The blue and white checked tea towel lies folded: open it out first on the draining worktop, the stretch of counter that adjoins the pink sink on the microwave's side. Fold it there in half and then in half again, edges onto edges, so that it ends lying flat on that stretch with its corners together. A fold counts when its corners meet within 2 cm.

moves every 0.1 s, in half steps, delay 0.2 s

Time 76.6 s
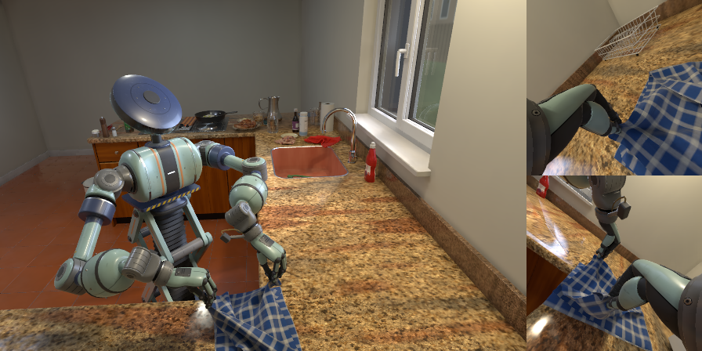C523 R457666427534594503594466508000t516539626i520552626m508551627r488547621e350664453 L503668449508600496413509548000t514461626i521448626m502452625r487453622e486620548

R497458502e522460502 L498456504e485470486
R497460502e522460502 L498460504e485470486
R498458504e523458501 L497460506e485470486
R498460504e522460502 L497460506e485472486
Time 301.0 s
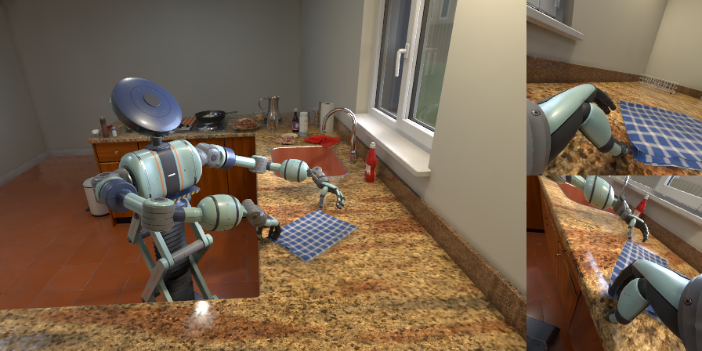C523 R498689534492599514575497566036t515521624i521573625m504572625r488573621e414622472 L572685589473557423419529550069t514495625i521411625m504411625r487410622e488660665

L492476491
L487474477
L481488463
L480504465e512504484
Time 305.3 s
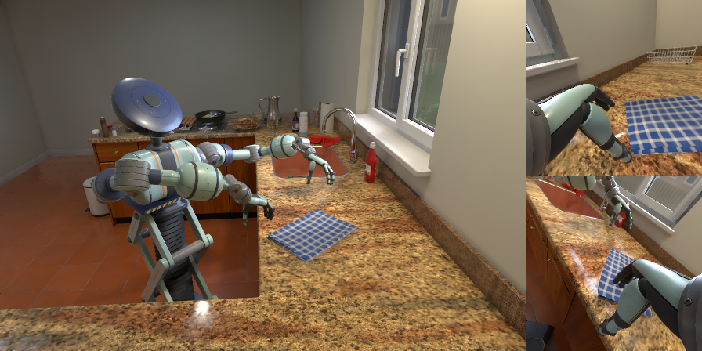C523 R489663527498599511583496555081t515498624i521595626m504595626r488595622e401589471 L560659598490587453417519553090t515506625i521401625m504401625r487400622e479649679

hold
L500500500500502500500
hold
hold
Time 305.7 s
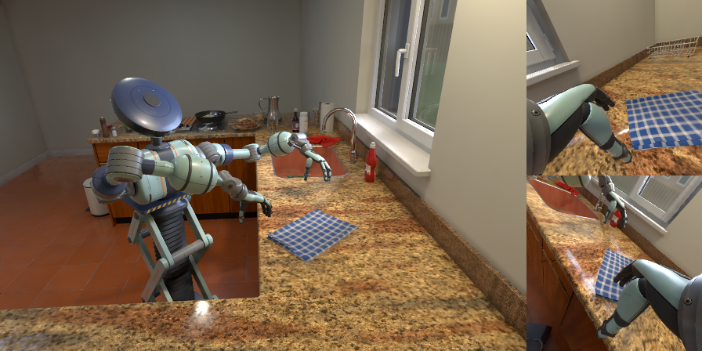C523 R487659524500599510585495552090t514494624i521599625m504599625r487600622e397581473 L557655599493591460417518554090t515506625i521401625m504401625r487400622e479648679

L494496501
hold
R499498505
R498498508
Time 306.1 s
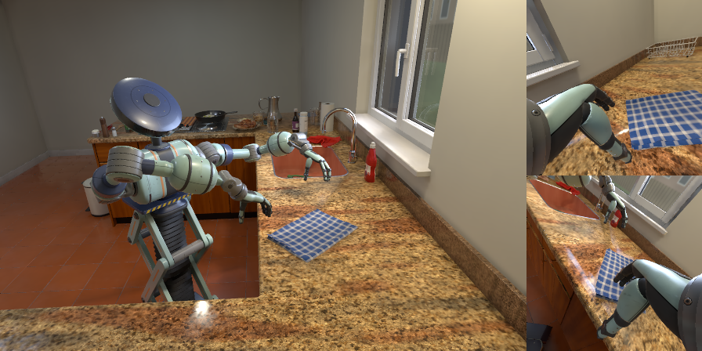C523 R487659525500599510585495552090t514494624i521599625m504599625r487600622e397581473 L557655599493591460418518554090t515506625i521401625m504401625r487400622e479649679

hold
hold
hold
hold
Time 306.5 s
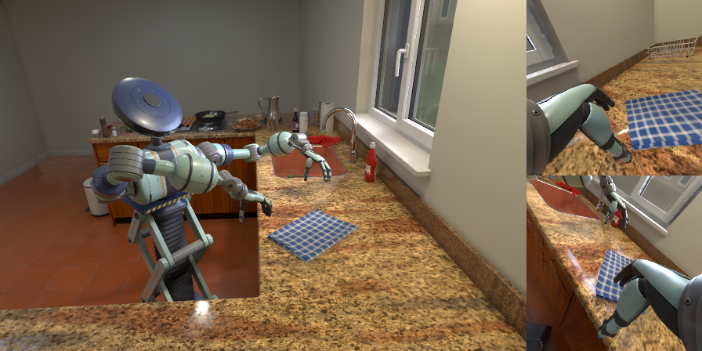C523 R487659525500600510585495552090t514494624i521599625m504599625r487600622e397581473 L557655599493591460418518554090t515506625i521401625m504401625r487400622e479649679

hold
hold
hold
hold
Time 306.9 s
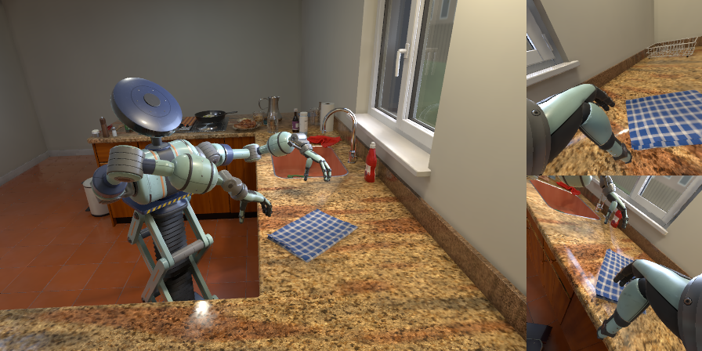C523 R487659525500600510585495552090t514494624i521599625m504599625r487600622e397581473 L557655599493591460418518554090t515506625i521401625m504401625r487400622e479649679

hold
hold
hold
hold
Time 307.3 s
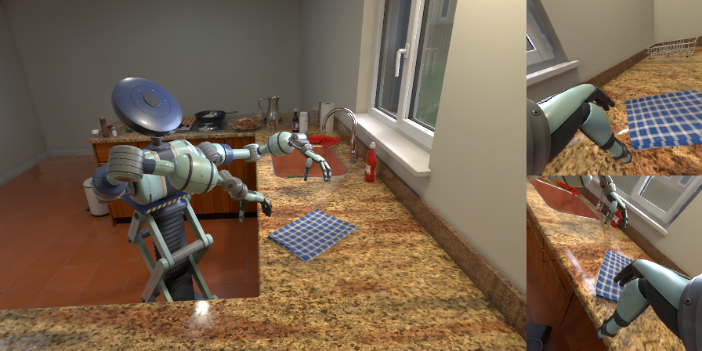C523 R487659525500600510585495552090t514494624i521599625m504599625r487600622e397581473 L557655599493591460418518554090t515506625i521401625m504401625r487400622e479649679

done
